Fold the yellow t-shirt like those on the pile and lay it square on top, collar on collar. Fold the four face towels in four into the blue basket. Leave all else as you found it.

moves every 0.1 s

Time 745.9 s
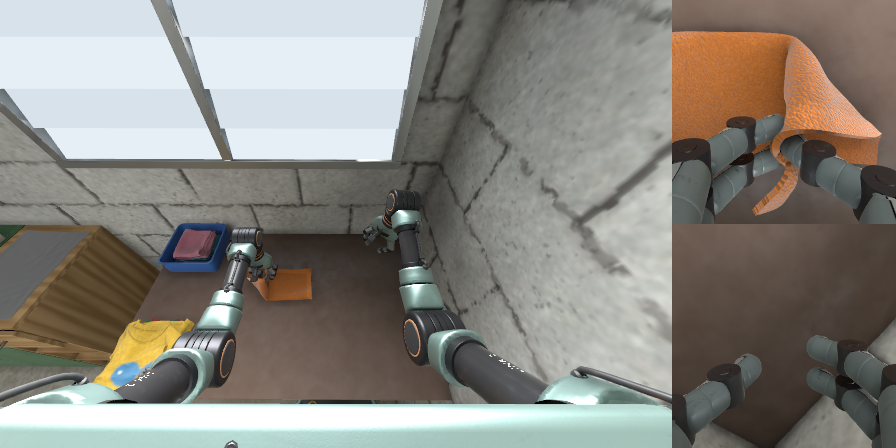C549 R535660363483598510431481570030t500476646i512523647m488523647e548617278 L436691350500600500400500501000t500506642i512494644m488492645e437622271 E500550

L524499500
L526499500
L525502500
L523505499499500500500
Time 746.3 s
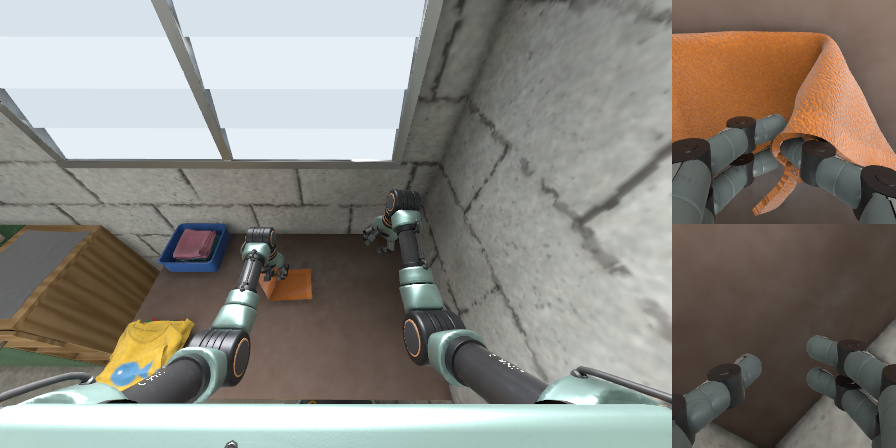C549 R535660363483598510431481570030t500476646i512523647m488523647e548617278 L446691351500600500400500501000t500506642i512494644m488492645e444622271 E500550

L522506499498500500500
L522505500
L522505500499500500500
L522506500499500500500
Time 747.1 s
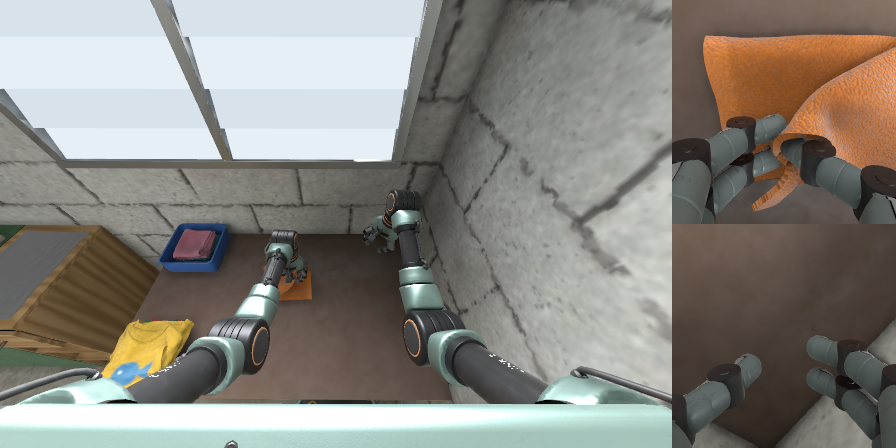C549 R535660363483598510431481570030t500476646i512523647m488523647e547617278 L462698351502600496400502501000t500506642i512494644m488492645e453618276 E500550

L507504499
L502501499
hold
hold
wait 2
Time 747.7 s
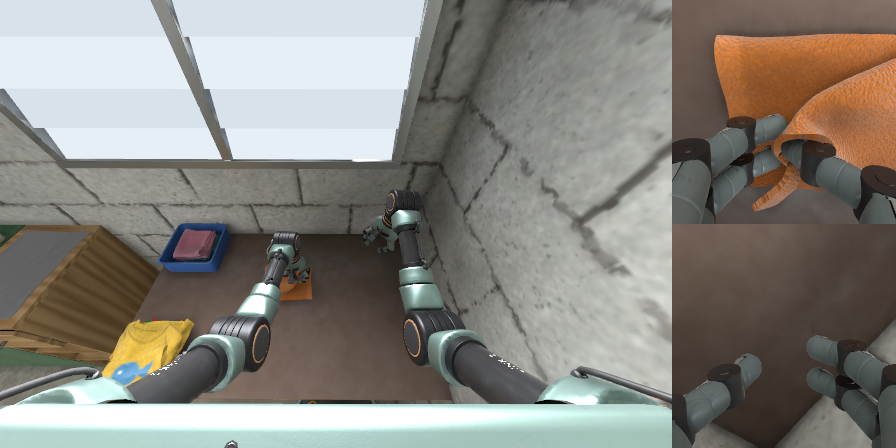C549 R535660363483598510431481570030t500476646i512523647m488523647e547617278 L464699351504600496400504501000t500506642i512494644m488492645e453618277 E500550

L494494498501500501500
L487489498502500502500
L484486498503500503500
L483487497502500503500
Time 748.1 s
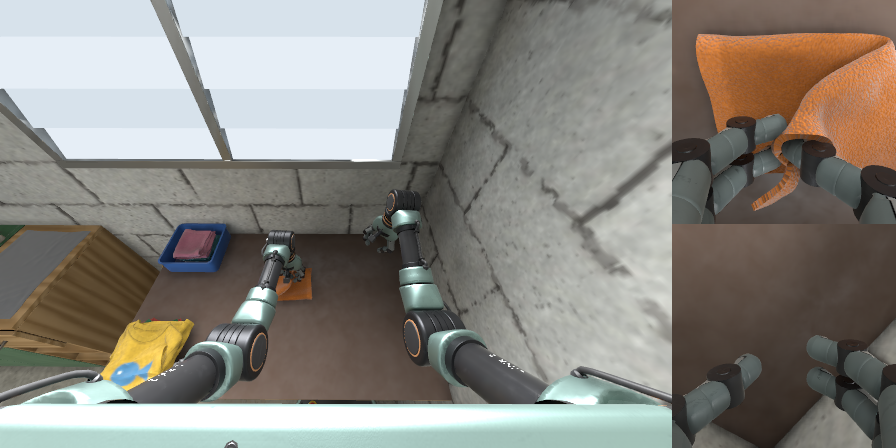C549 R535660363483598510431481570030t500476646i512523647m488523647e548617278 L459695351501600499400501501000t500506642i512494644m488492645e452620273 E500550

L482489498
L481491498
L480492499
L480493498
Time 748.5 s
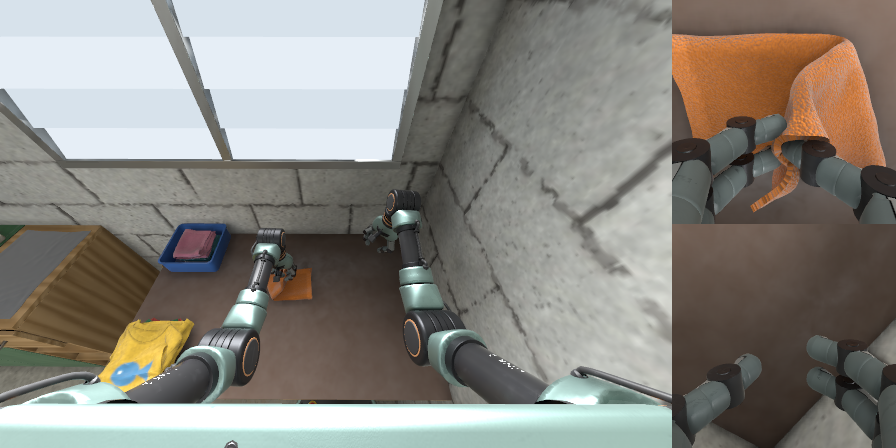C549 R535660363483598510431481570030t500476646i512523647m488523647e548617278 L451692350500600500400500501000t500506642i512494644m488492645e448621272 E500550

L479492498
L480492498
L479495498
L476498498
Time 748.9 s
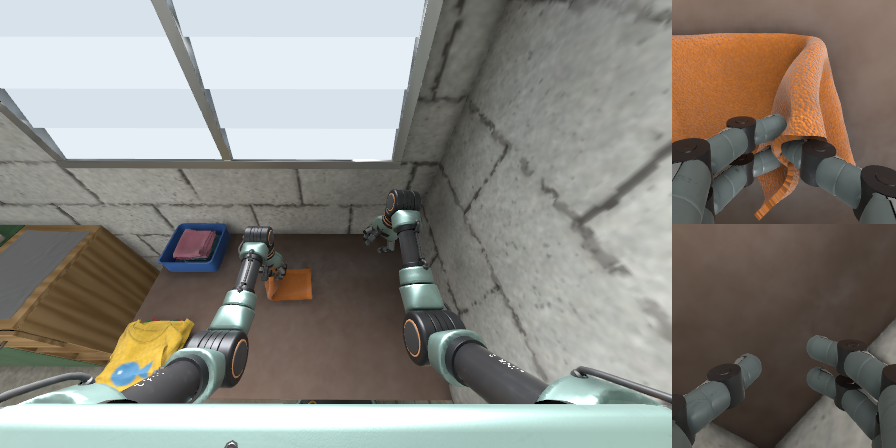C549 R535660363483598510431481570030t500476646i512523647m488523647e548617278 L441690350500600499400500501000t500506642i512494644m488492645e440622271 E500550

L475499498
L475499499
L475499498
L478499498501500500500
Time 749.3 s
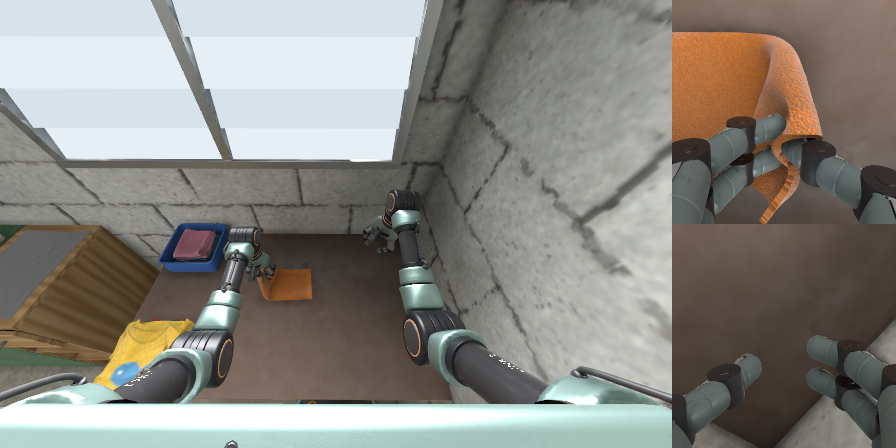C549 R535660363483598510431481570030t500476646i512523647m488523647e548617278 L432690350500600500400500501000t500506642i512494644m488492645e435622271 E500550

L486499498
L495499499
hold
hold
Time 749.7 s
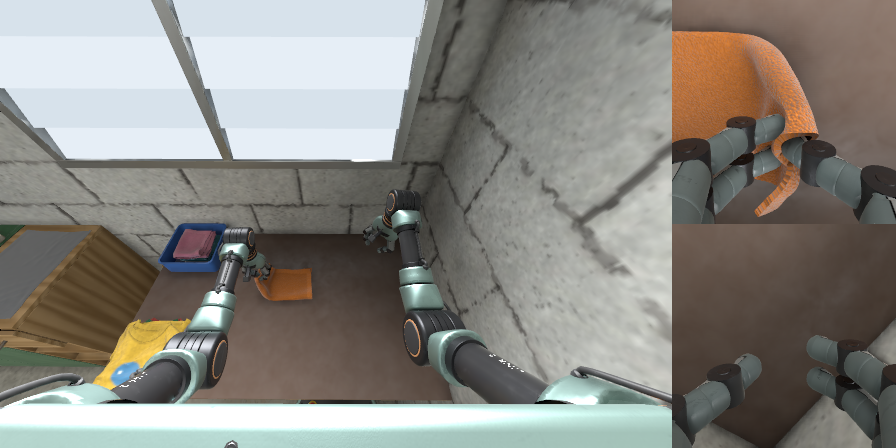C549 R535660363483598510431481570030t500476646i512523647m488523647e548617278 L429690350500600500400500501000t500506642i512494644m488492645e432622270 E500550

hold
hold
hold
L494503499500500498500
L489507499500500496500
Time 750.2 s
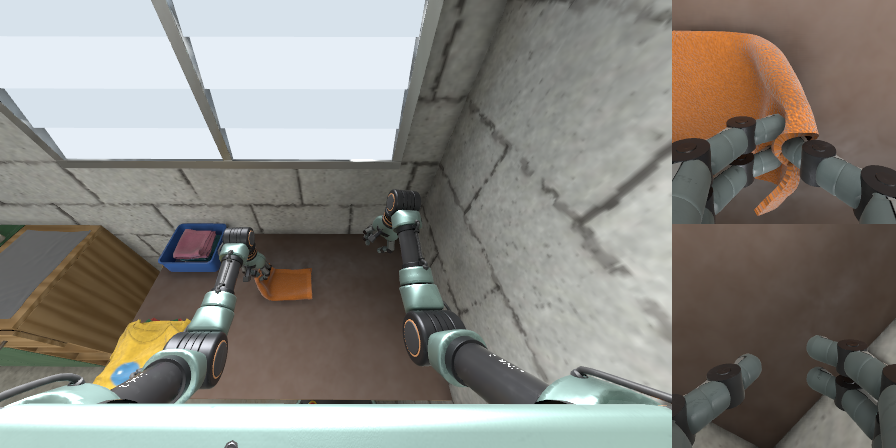C549 R535660363483598510431481570030t500476646i512523647m488523647e548617278 L429691350501600500400501501000t500506642i512494644m488492645e431622271 E500550

L485509499500500495500
L486509499500500495500
L487510499500500495500
L489510499500500495500
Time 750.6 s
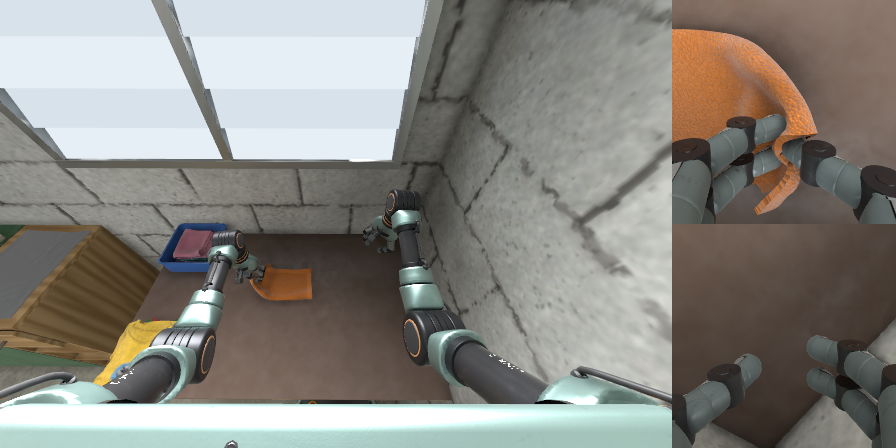C549 R535660363483598510431481570030t500476646i512523647m488523647e548617278 L423695350508600500400508501000t500506642i512494644m488492645e426620272 E500550

L490510499500500495500
L492509499500500496500
L494506498
hold
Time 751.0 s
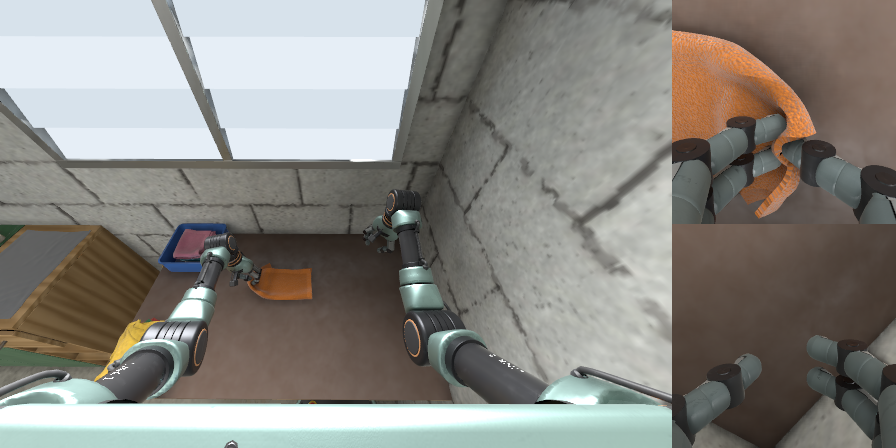C549 R535660363483598510431481570030t500476646i512523647m488523647e548617278 L419699350514599499401514501000t500506642i512494644m488492645e423618274 E500550

L501499499501500500500
hold
hold
L498502498
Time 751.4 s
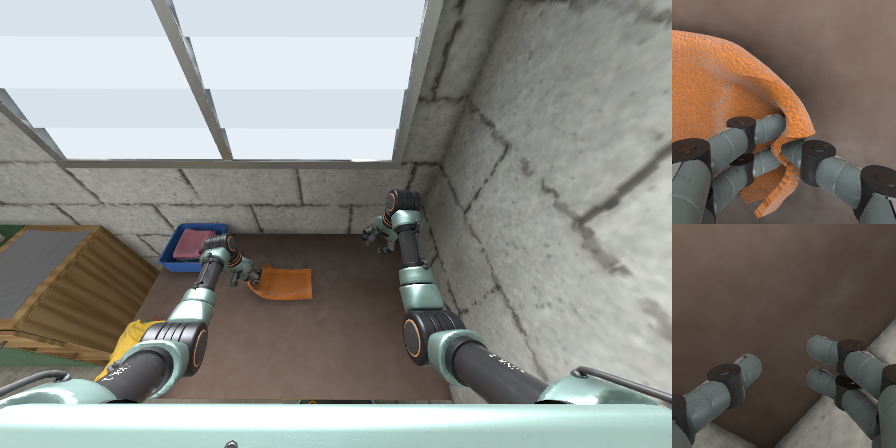C549 R535660363483598510431481570030t500476646i512523647m488523647e548617278 L419699350514599500401514501000t500506642i512494644m488492645e422618274 E500550

L495506498
L494508498500501500500
L494508498
L495508497500500500500
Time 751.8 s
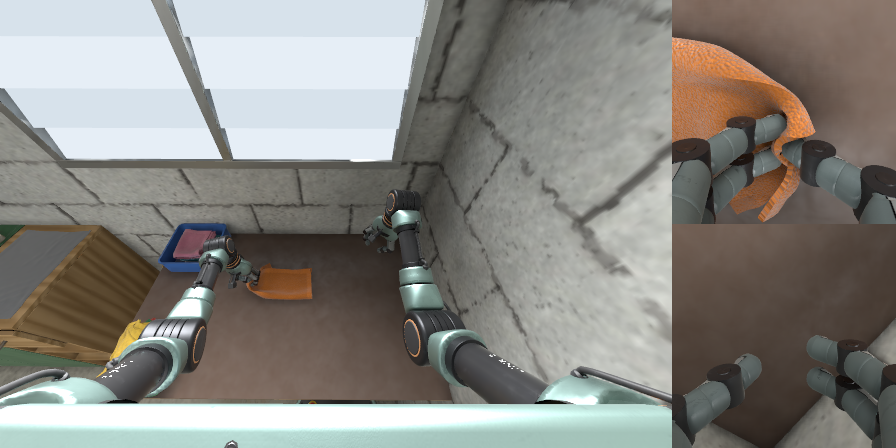C549 R535660363483598510431481570030t500476646i512523647m488523647e548617278 L417703350514599500401514502000t500506642i512494644m488492645e422617276 E500550

L497506498
hold
L500500499
hold
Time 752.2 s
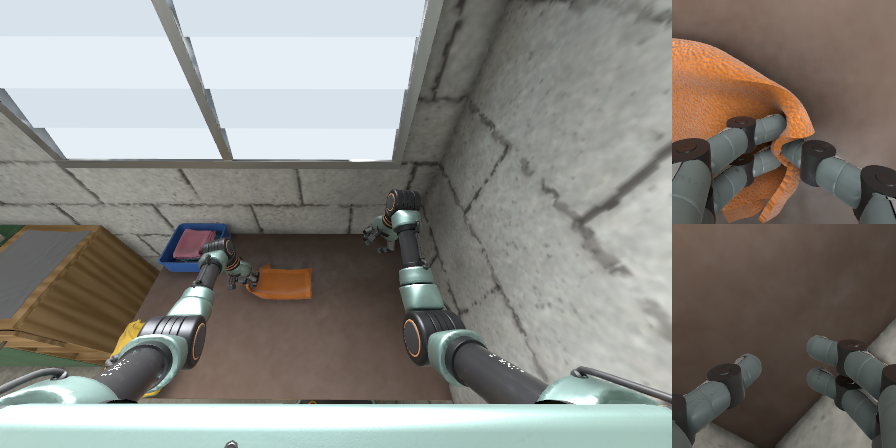C549 R535660363483598510431481570030t500476646i512523647m488523647e548617278 L416705349514599500401514501000t500506642i512494644m488492645e422617277 E500550

hold
L501498499
Lt500478487i500518491
L500498499t500487493i500510495m500512494
L498498499t500505501i500495500m500496500
L497498499t500517504i500484502m500485502
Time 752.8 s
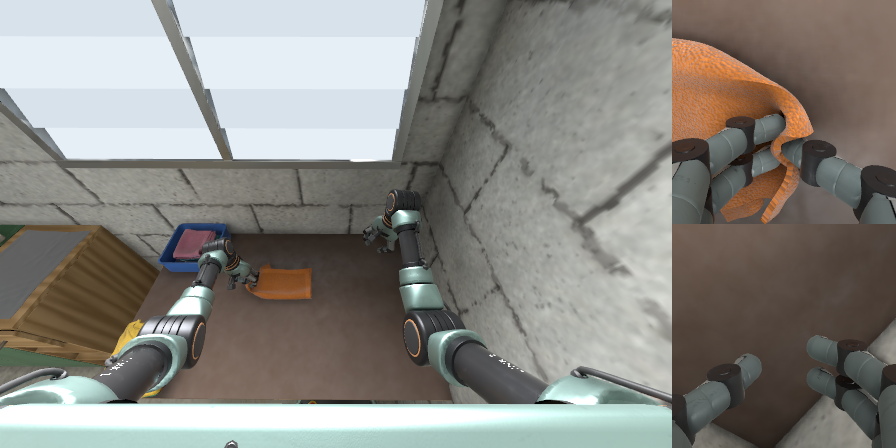C549 R535660363483598510431481570030t500476646i512523647m488523647e548617278 L416705350514599500401514501000t500507642i512492644m488490645e421617277 E500550

L497498499t500520504i500482502m500483502
L497498499t500519503i500484502m500485501
L497498499t500508501i500493501m500493500
L498498498t500502500i500498500m500499500
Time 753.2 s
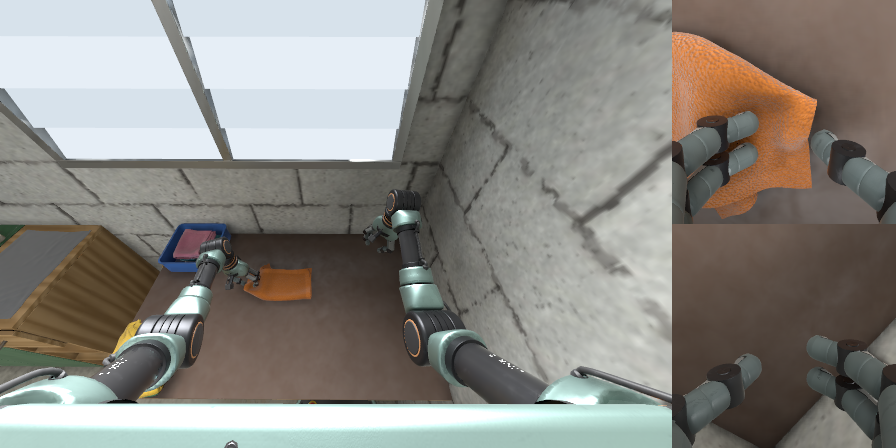C549 R535660363483598510431481570030t500476646i512523647m488523647e548617278 L414704350514599500401514501035t500527646i512475647m488475646e421616277 E500550

L498498498
Li500501500
Lt500499500
hold
hold
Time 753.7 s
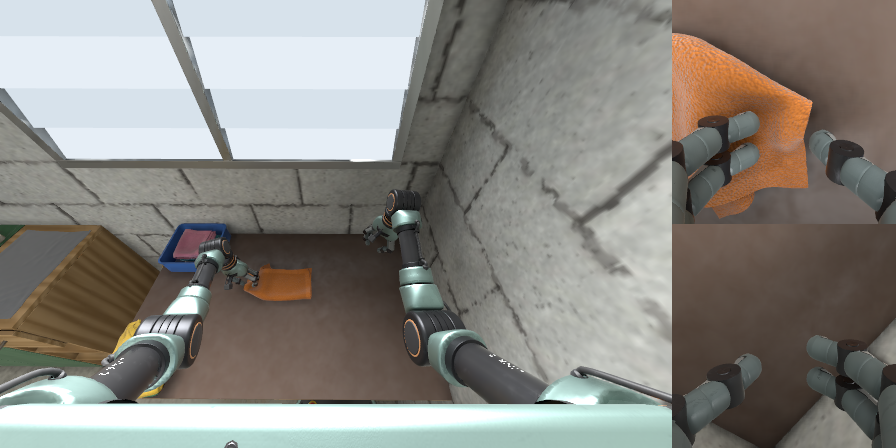C549 R535660363483598510431481570030t500476646i512523647m488523647e548617278 L414704350514599500401514501032t500525646i512476647m488476647e420616277 E500550

L502492500500500501500t500501500i500499500m500499500
L503485500500500502500t500501500
L503482500500499503500
L503482501500499503500
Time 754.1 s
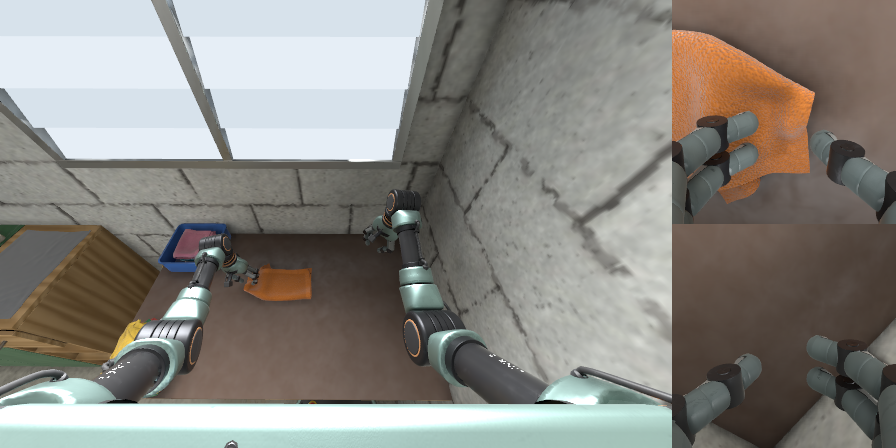C549 R535660363483598510431481570030t500476646i512523647m488523647e548617278 L414699350511599500401511500034t500526646i512475647m488475647e420617275 E500550

L504478507500500503500
L505474514
L505472518500500502500
L505474517500500502500
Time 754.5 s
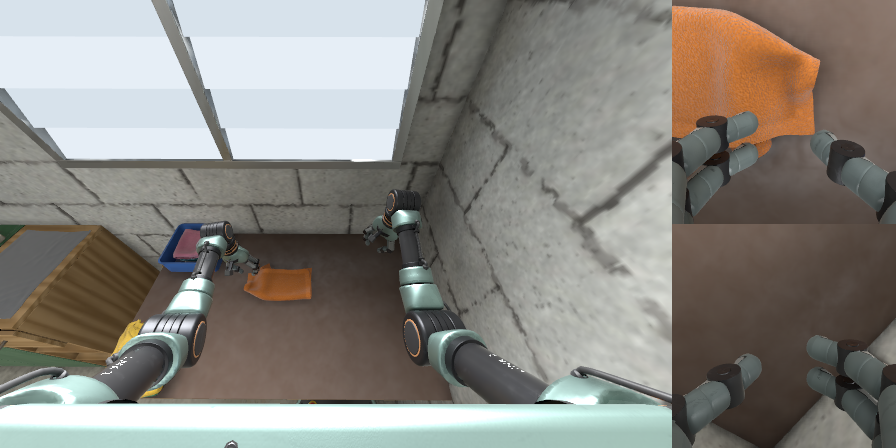C549 R535660363483598510431481570030t500476646i512523647m488523647e548617278 L416689356508600500400508500034t500526646i512475647m488475647e422616277 E500550

L503483510
hold
L500498498
hold
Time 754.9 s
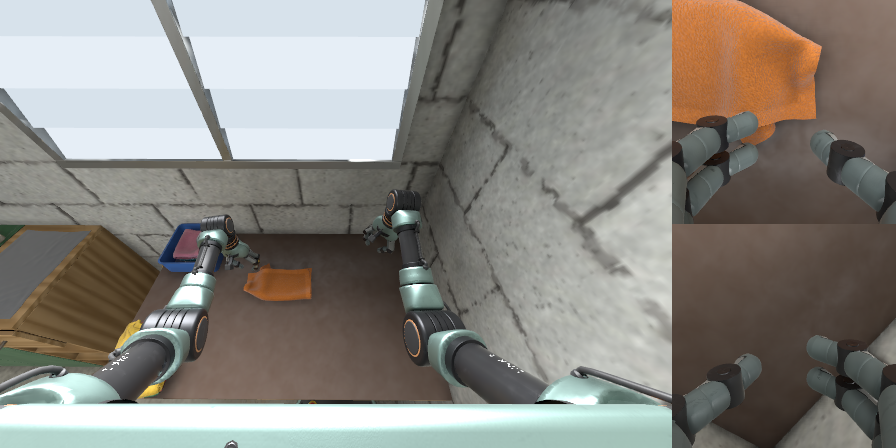C549 R535660363483598510431481570030t500476646i512523647m488523647e548617278 L416686358507600500400507501034t500526646i512475647m488475647e422615279 E500550

hold
hold
L504492509504500504500
L507485519508500507500
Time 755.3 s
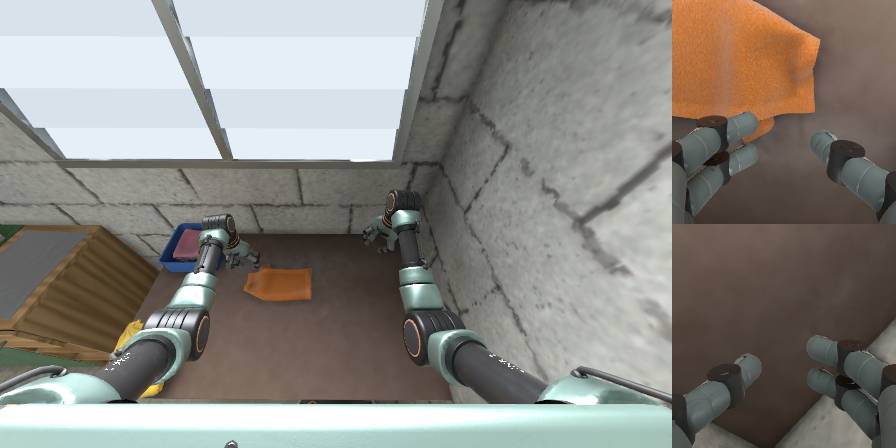C549 R535660363483598510431481570030t500476646i512523647m488523647e548617278 L417685360504600503400504501034t500526646i512475647m488475647e423615279 E500550

L510481523510500508500
L509482522510500508500
L509482523510500509500
L507483522510500508500
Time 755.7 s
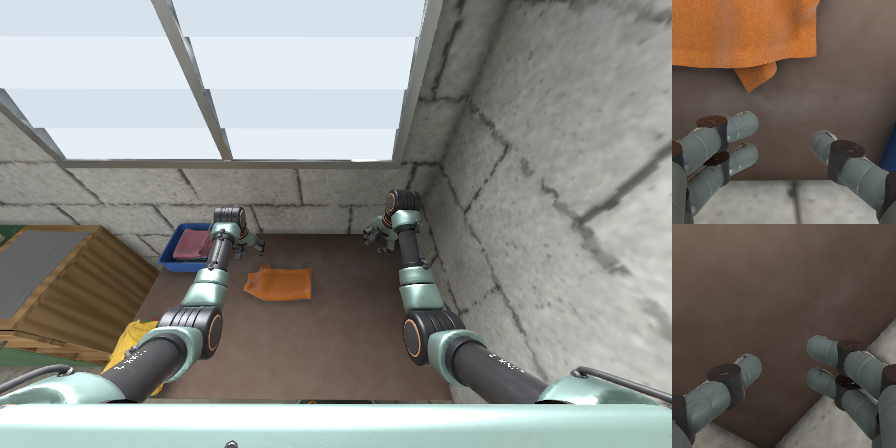C549 R535660363483598510431481570030t500476646i512523647m488523647e548617278 L420677371492598517400492501034t500526646i512475647m488475647e429616281 E500550

L505488514507500505500
hold
hold
hold
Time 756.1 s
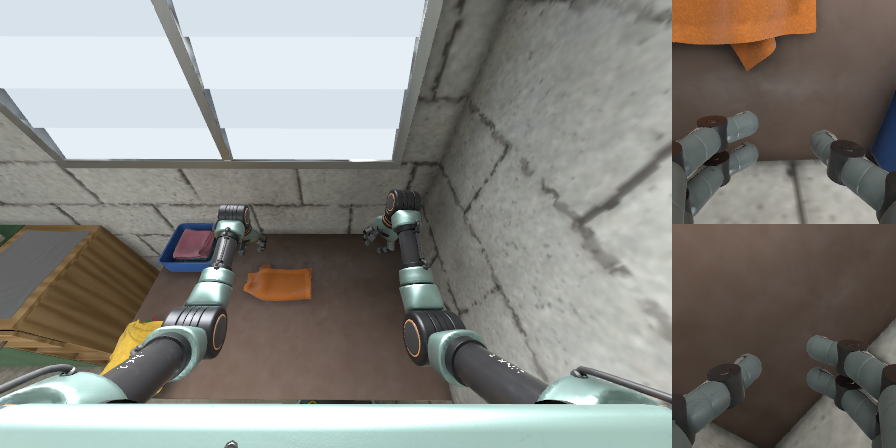C549 R535660363483598510431481570030t500476646i512523647m488523647e548617278 L421676373490597521401489500034t500526646i512475647m488475647e431616281 E500550

hold
hold
R501504499e500504501 L501503499e501502503
R501511499e500511501 L501511499e501510503
R500519499e500518501 L501519499e501517503
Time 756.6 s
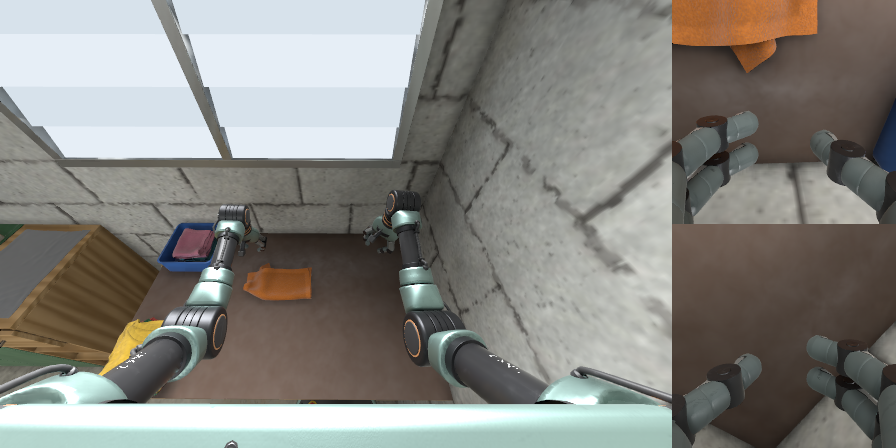C549 R535660363483598510431481570030t500476646i512523647m488523647e548617278 L421676373490597521401489500034t500526646i512475647m488475647e431616281 E500550

R500524499e501521501 L500524499e501520503
R500526499e501522500 L500526499e501521503
R501524499e501521501 L500523499e501520503
R501520499e500521501 L501520499e501520502
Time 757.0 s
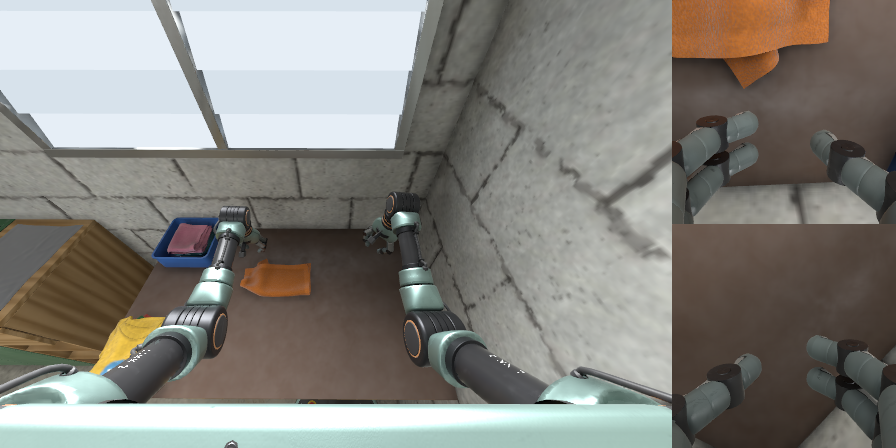C549 R535662363483598510431481570030t500476646i512523647m488523647e548617278 L421678373490597521401489500034t500526646i512475647m488475647e431616281 E500550

R501520498e500521501 L501519498e501521502
R500519498e500521501 L501518498e500520502
R500516499e500520502 L500516499e500519502
R500510499e500516503 L500510499e500516503
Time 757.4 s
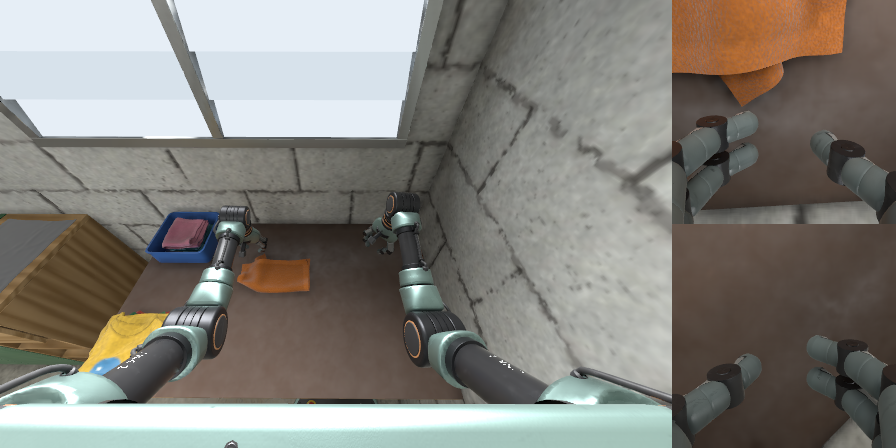C549 R535661363483598510431481570030t500476646i512523647m488523647e548617278 L421677373490597521401489500034t500526646i512475647m488475647e431616281 E500550

L500503499
hold
hold
hold
